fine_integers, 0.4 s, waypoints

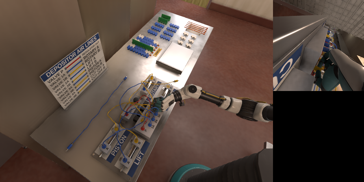R 601 -347 907, 95 -9 -31, 10 99 2, 0, tips 17 36 106, 19 57 109, 6 45 63, -10 43 56, -22 42 51. Base. Camera 629 145 1688, 8 -58 -81, -97 -23 7
60059,-34726,90732,1083,18823,-446,28,1702,3560,10617,1876,5723,10876,619,4452,6313,-1018,4259,5585,-2203,4208,5056,0,0,0

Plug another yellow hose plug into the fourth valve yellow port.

59974,-34409,90648,1116,18784,-462,0,1633,3449,10624,1863,5771,10885,619,4425,6375,-1031,4279,5574,-2163,4209,5041,9,-8,-4
